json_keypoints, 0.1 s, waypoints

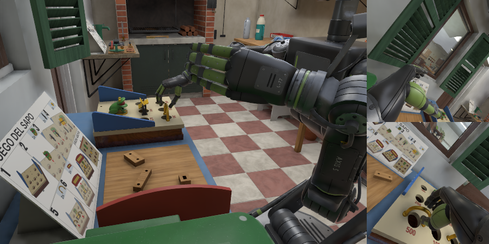R 515 -318 131, 32 0 -95, 95 1 32, 27, tips 15 25 124, 21 68 125, 4 67 126, -12 64 121, -27 68 110. L 493 265 430, 19 -98 -5, -94 -17 -29, 96, tips 15 12 123, 21 -106 124, 4 -106 125, -13 -107 122, -28 -104 102. Base. Camera 660 710 518, -19 -89 -41, -98 21 1
{"right": {"points": [476.5, -317.5, 244.6, 492.5, -317.7, 123.3, 537.5, -317.3, 138.5], "thumb": [15.3, 25.0, 124.3], "index": [20.9, 67.9, 125.3], "middle": [4.3, 67.1, 125.5], "ring": [-12.2, 64.4, 121.3], "little": [-27.2, 68.2, 109.6]}, "left": {"points": [469.5, 383.0, 436.1, 437.9, 255.7, 412.7, 547.1, 275.2, 446.8], "thumb": [15.0, 12.0, 123.1], "index": [21.1, -105.6, 124.2], "middle": [4.0, -106.2, 125.3], "ring": [-12.6, -106.9, 121.5], "little": [-28.1, -104.4, 102.2]}, "base": [0.0, 0.0, 0.000]}

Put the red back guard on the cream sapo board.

{"right": {"points": [476.2, -318.4, 245.0, 492.4, -318.6, 123.7, 537.1, -318.2, 138.9], "thumb": [15.3, 25.5, 124.4], "index": [20.6, 68.0, 125.1], "middle": [4.3, 68.1, 125.6], "ring": [-12.8, 68.4, 121.8], "little": [-27.0, 69.1, 109.5]}, "left": {"points": [469.2, 383.6, 436.0, 437.7, 256.2, 412.7, 546.8, 275.8, 446.9]}, "base": [0.0, 0.4, 0.000]}
